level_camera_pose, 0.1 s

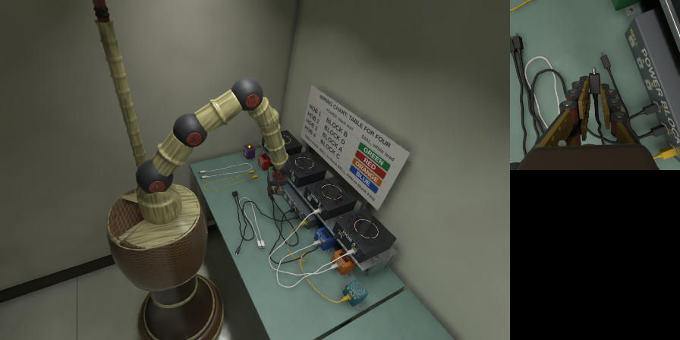R 163 1027 1017, -4 94 35, 99 0 12, 15. Base. Camera 1164, 4 65 76, 100 -7 0
R541757504496594535599500512015 B500500500

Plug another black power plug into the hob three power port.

R547754499504596527598500483000
